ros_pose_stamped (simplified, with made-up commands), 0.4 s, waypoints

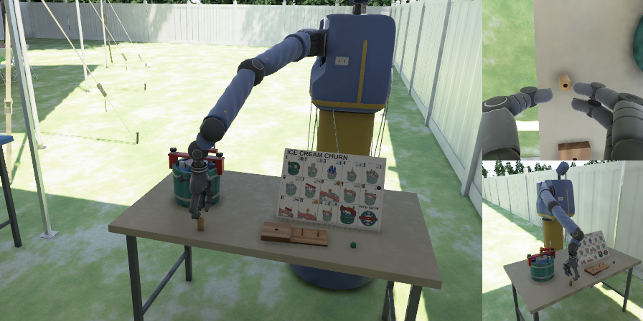R 996 -514 79, -5 0 -100, -100 2 5, 31, tips 0 -28 158, 15 26 160, -15 26 160. Base. Camera 2317 -7 822, -91 -24 -35, -26 97 1
pose: {position: {x: 0.9958, y: -0.5137, z: 0.0788}, orientation: {x: 0.699, y: -0.715, z: -0.015, w: 0.018}}
gripper: {position: 0.0311}
thumb: {thumb_x: 0.0000, thumb_y: -0.0276, thumb_z: 0.1583}
index: {index_x: 0.0152, index_y: 0.0259, index_z: 0.1603}
middle: {middle_x: -0.0152, middle_y: 0.0261, middle_z: 0.1599}
base: {forward: 0.0000, left: 0.0000, turn_left: 0.000}

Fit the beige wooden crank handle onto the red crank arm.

pose: {position: {x: 0.9935, y: -0.5166, z: 0.0313}, orientation: {x: 0.696, y: -0.718, z: -0.015, w: 0.018}}
gripper: {position: 0.0310}
thumb: {thumb_x: 0.0000, thumb_y: -0.0275, thumb_z: 0.1583}
index: {index_x: 0.0152, index_y: 0.0257, index_z: 0.1601}
middle: {middle_x: -0.0152, middle_y: 0.0262, middle_z: 0.1599}
